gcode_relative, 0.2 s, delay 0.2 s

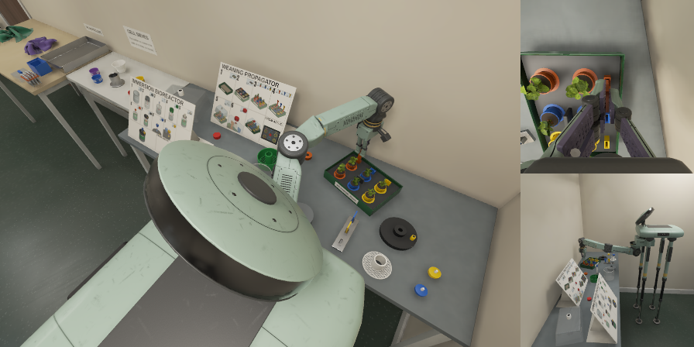R 871 -5 903, 0 0 -100, 95 -32 0, 3. Base. Camera 17 -138 1736, 49 39 -78, 57 -82 -5

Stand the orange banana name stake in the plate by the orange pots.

G91 G1 X0.0 Y0.2 Z-3.0 A0.0 B0.0 C0.0 S0.0
